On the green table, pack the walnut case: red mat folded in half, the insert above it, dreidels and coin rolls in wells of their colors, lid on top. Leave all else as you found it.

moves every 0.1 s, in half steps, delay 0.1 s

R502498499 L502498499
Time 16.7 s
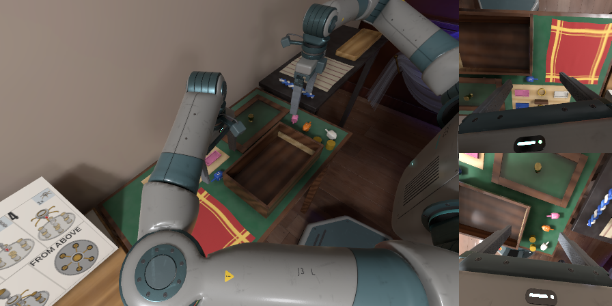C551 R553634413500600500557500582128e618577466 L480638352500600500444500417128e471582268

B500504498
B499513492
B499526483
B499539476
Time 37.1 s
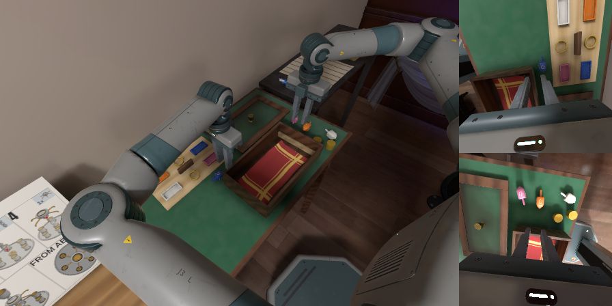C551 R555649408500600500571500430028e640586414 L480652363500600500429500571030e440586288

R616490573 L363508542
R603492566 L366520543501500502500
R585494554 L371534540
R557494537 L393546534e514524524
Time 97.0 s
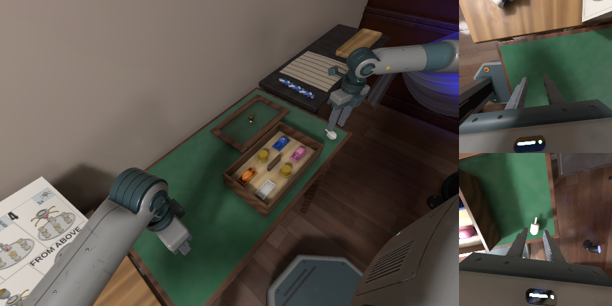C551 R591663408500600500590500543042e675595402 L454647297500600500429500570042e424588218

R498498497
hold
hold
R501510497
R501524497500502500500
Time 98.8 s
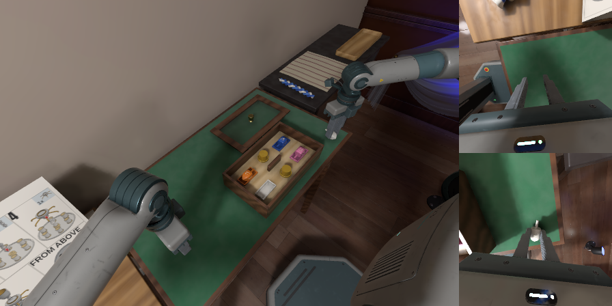C551 R590674408500600500591500542025e675599402 L454647297500600500429500570042e424588218

R499486498
R498464497
R490434490500502500500
R478406478500504500500e477468513 Le499502503
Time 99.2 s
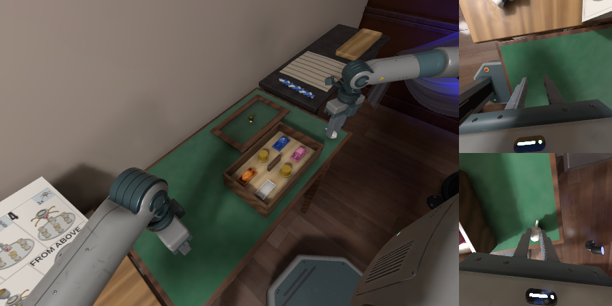C551 R590672407500600500591500542025e674598402 L454647297500600500429500570042e424588218

R457396460500512500500
R434400443500520500500
R415422426499532498500
R402444415499544498500
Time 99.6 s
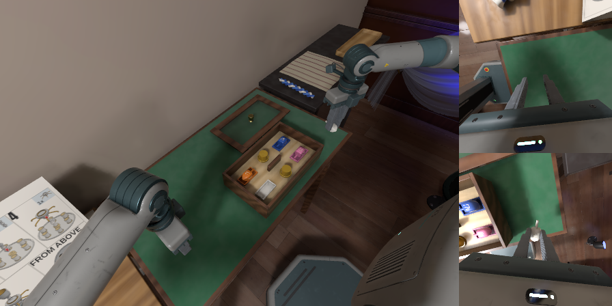C551 R583656401500600500594500535025e669593405 L454647297500600500429500570042e424588219

R396466407498556501500e362472544
R391480403498562501500e358472540
R390490401499568503500e351472532
R390496401498570501500
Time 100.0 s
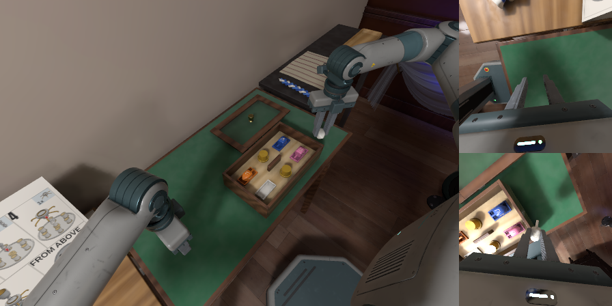C551 R566651387501600500600499506025e649588412 L454647297500600500429500570042e424588219

R390498401499570503500
R390498401499570503500
R390500401499568503500
R390500401498568501500e333482483
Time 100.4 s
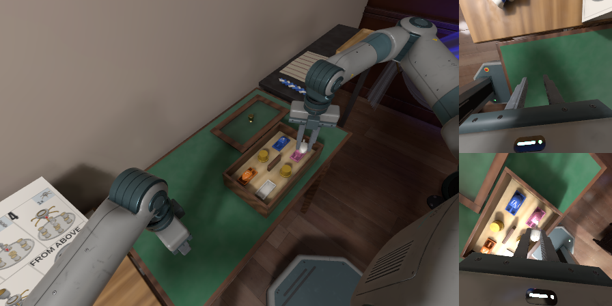C551 R548650371500600500595500467025e623585416 L454647297500600500429500570042e424588219

R389502404498562501500
R389506404499554503500
R393518406501542502500
R399532409501530502500
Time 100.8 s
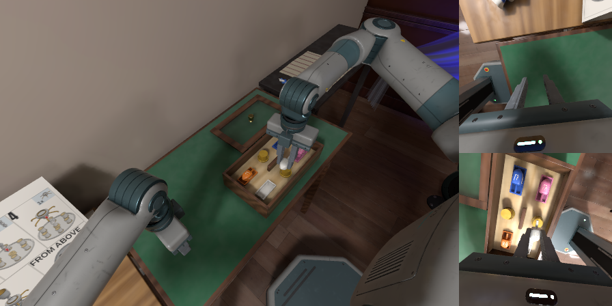C551 R529651356501600500578500438025e596582412 L454647297500600500429500570042e424588219

R416546423499518503500
R440552446e424532471
R467546470499504503500
hold
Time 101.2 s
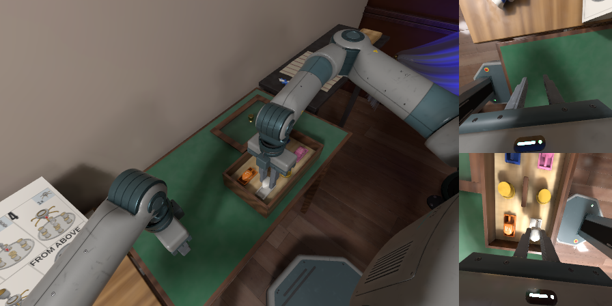C551 R516658344500600500571500430025e576586406 L454647297500600500429500570042e424588218

hold
R502502499
hold
hold
hold
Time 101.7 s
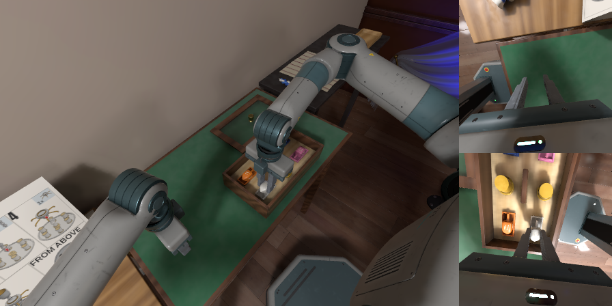C551 R515661343500600500571500430025e573588405 L454647297500600500429500570042e424588218

hold
hold
R505498502
hold
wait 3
